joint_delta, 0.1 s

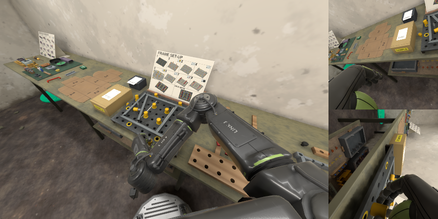R joints 81 1 -114 124 19 -112 58, 371 12 906, 57 -53 -62, 68 73 0, 19, tips 15 30 124, 24 65 125, 7 65 125, -10 43 56, -22 42 51. L joints 74 107 -34 121 104 -86 20, 302 432 1178, 0 0 -100, -100 0 0, 96, tips 15 12 123, 21 -106 124, 4 -106 125, -13 -107 122, -28 -104 102. Torso joints 419. Base. Head -10 45. Camera 101 -11 1390, 70 -13 -71, -18 -98 0

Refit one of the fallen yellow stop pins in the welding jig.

R520550560518541539479485t500515496i499493498m500492497r500500500l500500500 L500499501501500499501500 B500500500 E500500
